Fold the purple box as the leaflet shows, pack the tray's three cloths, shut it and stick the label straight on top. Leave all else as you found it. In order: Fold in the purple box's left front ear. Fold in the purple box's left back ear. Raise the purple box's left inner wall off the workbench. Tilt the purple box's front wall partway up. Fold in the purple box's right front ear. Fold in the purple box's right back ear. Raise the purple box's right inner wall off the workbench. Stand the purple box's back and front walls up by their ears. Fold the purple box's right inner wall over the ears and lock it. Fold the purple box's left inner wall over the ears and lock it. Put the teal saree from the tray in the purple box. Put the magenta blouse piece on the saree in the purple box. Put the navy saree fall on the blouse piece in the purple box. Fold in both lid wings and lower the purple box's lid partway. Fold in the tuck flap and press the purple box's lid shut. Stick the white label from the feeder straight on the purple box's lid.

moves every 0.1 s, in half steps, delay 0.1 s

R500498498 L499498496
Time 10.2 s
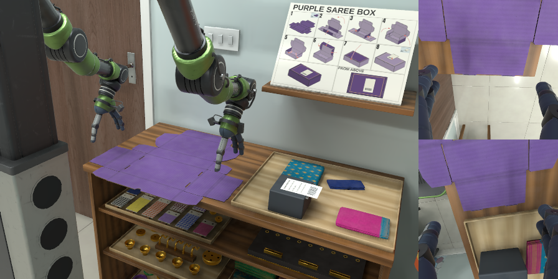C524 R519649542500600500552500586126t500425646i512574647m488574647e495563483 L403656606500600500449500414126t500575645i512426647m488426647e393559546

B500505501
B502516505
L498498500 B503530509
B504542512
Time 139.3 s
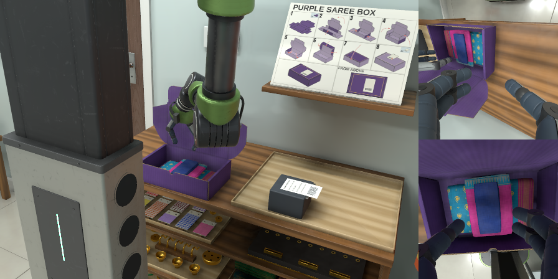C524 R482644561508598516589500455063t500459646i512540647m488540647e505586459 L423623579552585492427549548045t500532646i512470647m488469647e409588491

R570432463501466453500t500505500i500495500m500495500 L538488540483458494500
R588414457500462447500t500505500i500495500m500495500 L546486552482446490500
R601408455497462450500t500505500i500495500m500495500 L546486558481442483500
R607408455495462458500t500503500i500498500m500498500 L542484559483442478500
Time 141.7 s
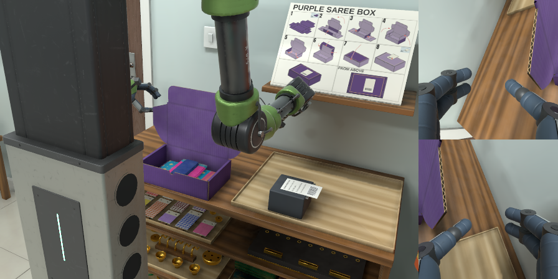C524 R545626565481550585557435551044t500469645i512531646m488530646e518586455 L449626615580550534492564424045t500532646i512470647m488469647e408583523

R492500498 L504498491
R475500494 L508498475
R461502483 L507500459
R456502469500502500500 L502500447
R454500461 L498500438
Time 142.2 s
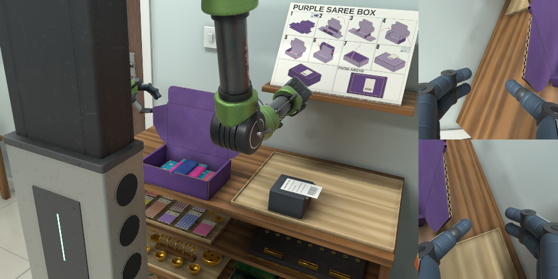C524 R543627565481550584557436551044t500469645i512531646m488530646e516587454 L450626612580550534491564424045t500532646i512470647m488469647e409584520

R448500457500500500500 L500500430498500498500
R439498463500496502500t500497501 L513500427498504498500
R430498476500492502500 L527498428498510498500t500504501
R433496487500484500500t500496501 L532496440500518500500
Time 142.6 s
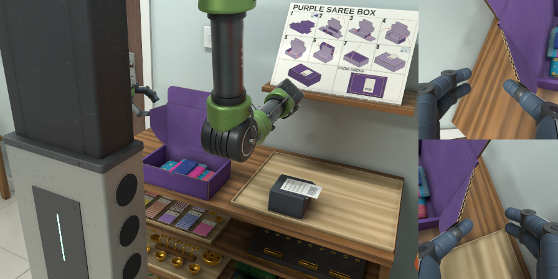C524 R535627559481551584556435552042t500471645i512531646m488530646e511588447 L449626603580550533491564424043t500529645i512470647m488469647e409586511

R441496499501474496500 L537496453506526501500t500504501
R449494509502466490500t500497501 L539496466511532505500
R458494513504462484500 L536496476515538507500
R465496510504462481500 L530496478517538508500
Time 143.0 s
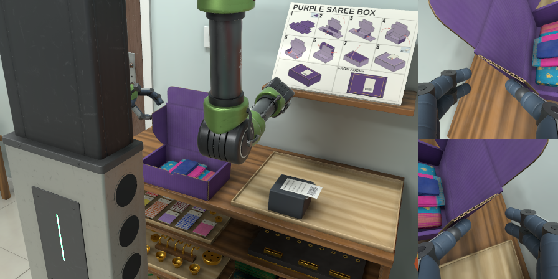C524 R525626558472551581548434558045t500468645i512531646m488530646e510588446 L454626594583551524481566427046t500532646i512470647m488469647e410587507

R469500501504466481500 L522500474517532508500
R470506489502476484500 L510506467513524507500
R467512472498486491500 L498514456507514506500t500501500
R468520460 L489520450501506506500
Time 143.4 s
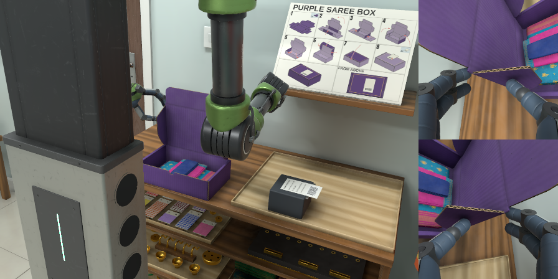C524 R520626559462553576530429564046t500467646i512531646m488530646e511588448 L458626590584553513465571438047t500533646i512469647m488469647e410587507

R470528452494500499500t500500499 L482528446497500505500
R471536448492502500500t500501500 L480534446494498507500t500500499
R471542448489504502500 L478542446492496508500t500499500
R475540455489504502500i500499500 L480538452
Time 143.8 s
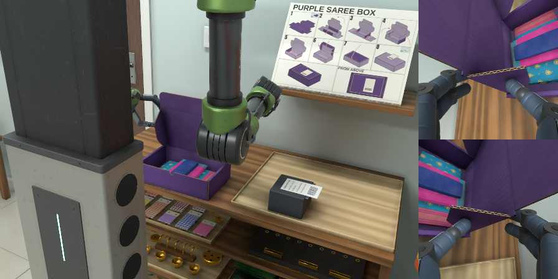C524 R515630552462556573527431567046t500468645i512532647m488530646e508588443 L455630583582556512461569439047t500533646i512469647m488469647e410588501

R484526470i500498500 L487526468495498505500
R491514484
R497504493498500500500i500497500 Li500502500
Lt500501500
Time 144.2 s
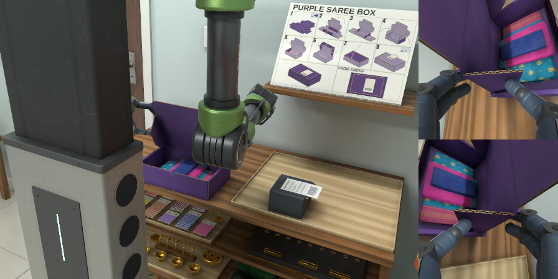C524 R512635547463559572528434569045t500468646i512532647m488530646e507588438 L452635577580559511460566436046t500531646i512468647m488469647e410588496

Ri500496500
R498502498t500499499 L501502496
R493514486498500500500 L495516485500498502500
R485532474496500499500 L490532473499498504500i500502500
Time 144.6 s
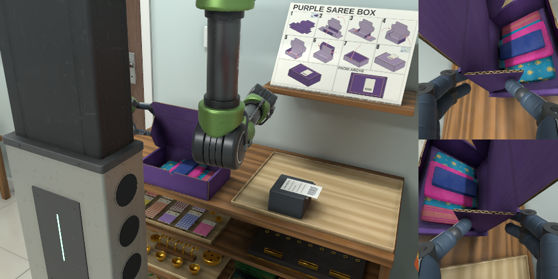C524 R512635546463560571528434570045t500468646i512532647m488530646e507588439 L452635577580559511460566436046t500532645i512469647m488469647e410588496

R485546468495494493500 L485544466502504509500
R487552468497486487500i500497499 L483550467509512512500
R492548473499478479500 L485548476515522514500i500502499
R496544481500472475500t500500501i500496499 L487544485521528515500
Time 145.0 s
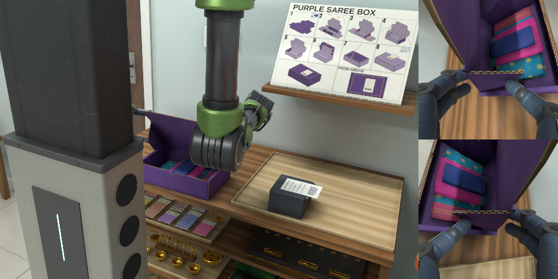C524 R510642543463562569524435572045t500468645i512531647m488530646e506588436 L450641573578562510456565438046t500532645i512469647m488469647e409588492

R499538485500468471500t500501501 L490540491523532516500
R501534488501466469500 L489534493525534518500
R503532488503466470500 L491530494525534518500t500499500
R503530488502466472500 L491528494525534516500
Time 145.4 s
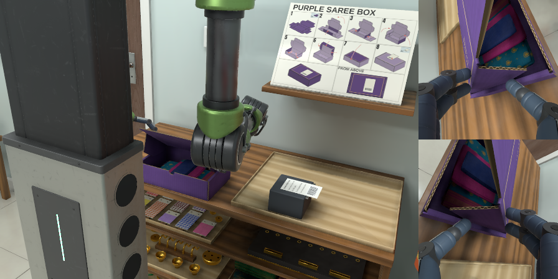C524 R510648540461568563502433574045t500468646i512530646m488530646e506588436 L448648571574567505442567454046t500533646i512470646m488469647e409588491

R499534487501472476500i500497500 L490534490520528513500i500501500
R495538485500480482500 L491538488514520509500
R495532487500488490500 L492532488509512506500i500501501
R498518491
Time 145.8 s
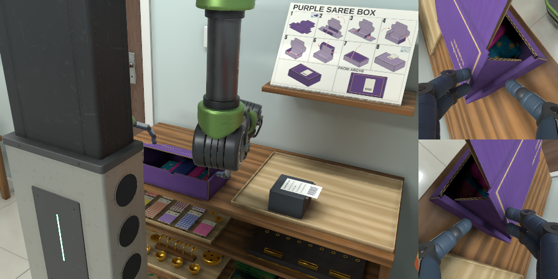C524 R510654538461572557481433572044t500469646i512530646m488530646e506588436 L447654570569572502431567473045t500532646i512470646m488469647e409588489

R503488503500502502500 L501486504500498500500
R511460517499508506500 L509458516495492497500
R516440528500514510500 L514438530491486494500
R523434534499518514500i500499500 L513434540489482493500i500499500
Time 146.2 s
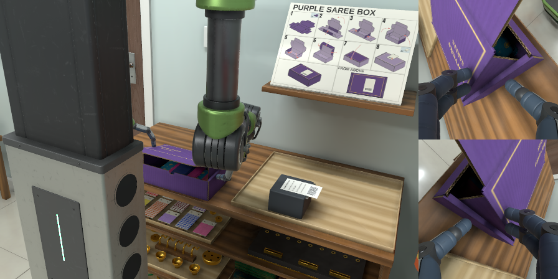C524 R510654538461573557480433572044t500469646i512529646m488530646e506588437 L447654570569573502430567474045t500532646i512470647m488469647e409588489

R545444521498520516500 L491444549486480491500
R565454505498520516500i500501500 L465456554486480491500
R559472493499516512500i500502500 L460472542489484493500
L472484524
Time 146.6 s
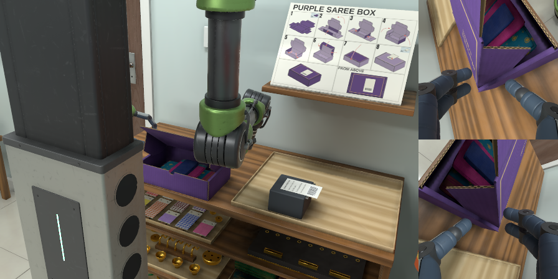C524 R516645542461570560493433574043t500469646i512528646m488530646e507588440 L446645578571570504436567462045t500532646i512470647m488469647e410588496

hold
R505496497
hold
hold
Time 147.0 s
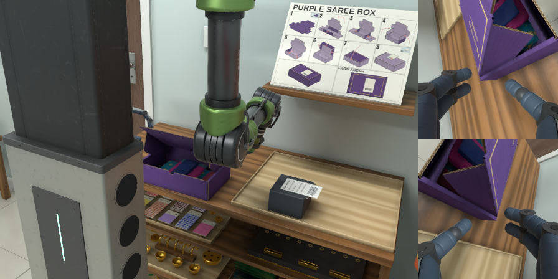C524 R521643541462569562498433574044t500469646i512530646m488530646e507588441 L443643581572569505439567458045t500532646i512470647m488469647e410588499

hold
hold
L500498498
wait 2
R493502494505498507500t500493500i500507500m500508500 L527470498516490502500
R490502491507496514500t500484500i500516500m500516500 L554440496534480506500
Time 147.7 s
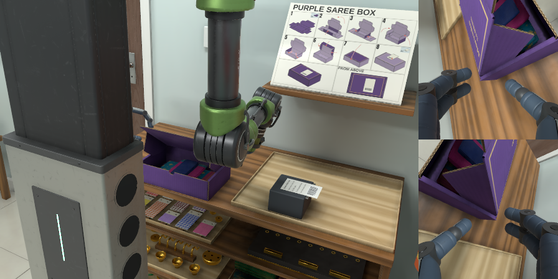C524 R521643541462569562498433574044t500469646i512530646m488530646e508588441 L443643581572569505439567458045t500532646i512470647m488469647e410588499

R485502486510496519500t500483500i500518500m500518500 L577424487554474508500
R483502486512496521500i500513500m500513500 L584424474565478513500
R483502486512496521500 L586430458565490521500
R483502486511494523500 L584434447559502528500
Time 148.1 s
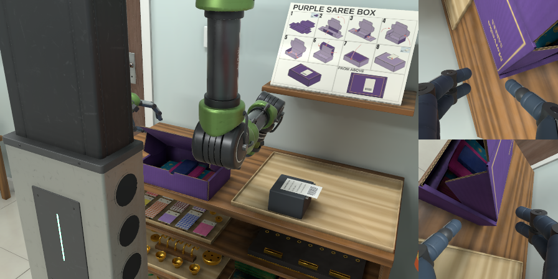C524 R519643540455563564502430571076t500453646i512546647m488546647e507588439 L453634580567569529440573467045t500532646i512470647m488469647e408588486

R483504486511494523500 L580434436542506524500
R483504486512496521500 L577434425524502514500
R484506482512496521500 L573436416507496497500
R485506478514496522500 L569440407495492485500
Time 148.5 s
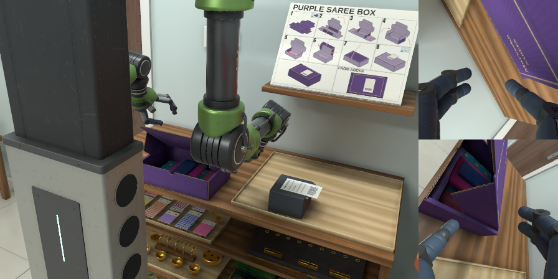C524 R516644538446552566509426567080t500451646i512548647m488548647e506588438 L466623571558567547430570487045t500532646i512470647m488469647e400587476

R485506474514496520500 L568444403490492473500
R485506474516496520500 L565450398486494464500
R485506478514498520500 L565454398484494455500
R487506485514498520500 L560458401484496453500
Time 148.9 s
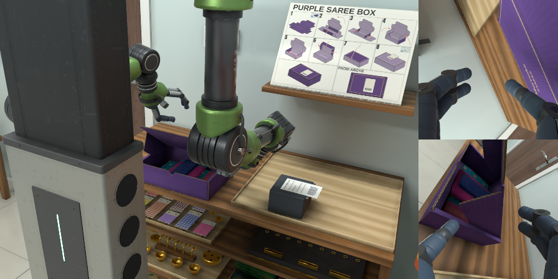C524 R513644535439541568517423561080t500451646i512548647m488548647e505588436 L477613557562562548439577481045t500532646i512470647m488469647e393585475

R490504490 L541470427488498462500
L522482458
hold
L503498495497500495500
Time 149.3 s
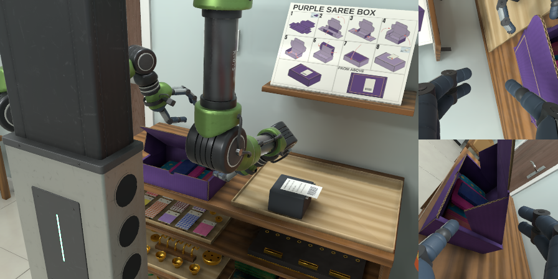C524 R512645533436531570523421556080t500451646i512548647m488548647e504588436 L485608544573551546456586475045t500532646i512470647m488469647e385583472

L500500498
hold
hold
hold
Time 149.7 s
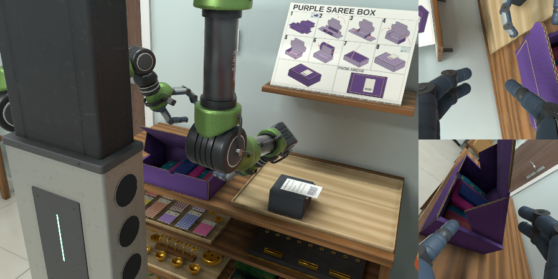C524 R512645533435531570523421556080t500451646i512548647m488548647e504588436 L485608543574550545458587473045t500532646i512470647m488469647e384583472

hold
R497498497
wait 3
R482500508502500500500
R465500517
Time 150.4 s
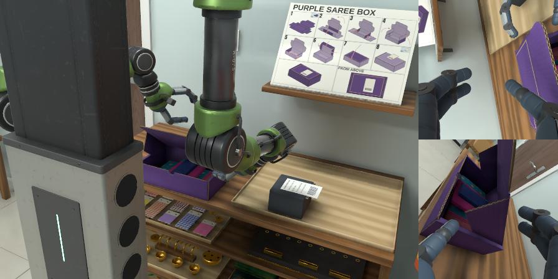C524 R511645532435531570523421556080t500451646i512548647m488548647e504588436 L485608543574550545458587473045t500532646i512470647m488469647e384583472

R451500524
R449498525t500503500i500497500m500497500
R464502523t500506500i500495500m500495500
R483508519t500502500i500497500m500497500
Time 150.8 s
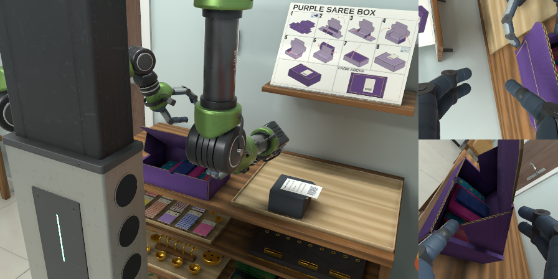C524 R505645536435531570523420556079t500451646i512548647m488548647e504588435 L485608543574550545457587473045t500532646i512470647m488469647e384583472

R498512516i500499500m500499500
R505512515500500502500t500508499i500493500m500493500
R509508516497500503500t500503500i500497500m500497500
R509504514495500503500t500504500i500495500m500495500
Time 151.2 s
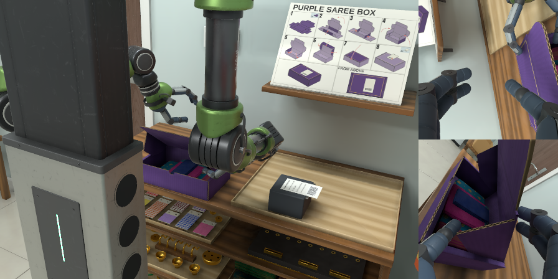C524 R503647539435530570523420556072t500455646i512544647m488544647e506588437 L485608543574550545458587473045t500532646i512470647m488469647e384583472

R507500514491500504500t500502500
R507496514491500504500t500510499i500493500m500493500
R507496514488500506500t500519496i500487498m500487498
R507496514490500506500t500528493i500479496m500479496
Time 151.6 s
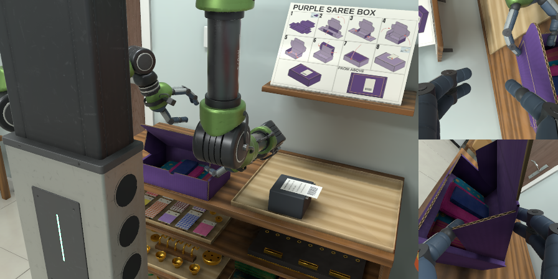C524 R505647541435531569525423559061t500461645i512539647m488539647e508588441 L485608543574550545458587473045t500532646i512470647m488469647e384583472

Ri500479496m500480496
R503500505496500501500t500519496i500481497m500482497
Rt500512498i500484498m500486498
Rt500507500i500488499m500489499
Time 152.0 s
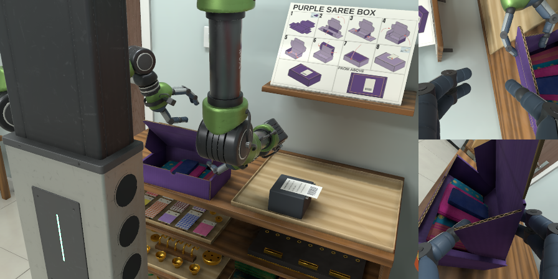C524 R506647543434532568528426561051t500469644i512537646m488537646e509588444 L485608543574550545457587473045t500532646i512470647m488469647e384583472

Rt500504500i500490499m500491499
Rt500503500i500491499m500492499
Rt500508499i500486498m500488498 L498506498
R498500500498498500500t500516497i500481497m500483497 L499516496502498500500
Rt500519496i500479496m500481496 L496530489
